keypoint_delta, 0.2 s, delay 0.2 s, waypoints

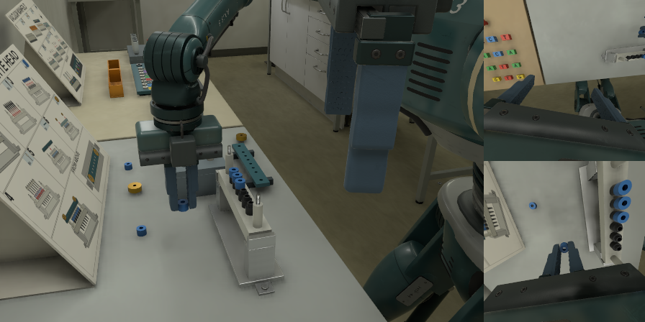R -86 348 556, -1 100 0, 96 1 27, 15. L 73 117 277, 0 100 0, 7 0 100, 110. Base. Camera 458, 0 46 89, 100 0 0

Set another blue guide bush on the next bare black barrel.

R570464532518500504489500497 L500500500 B500500500
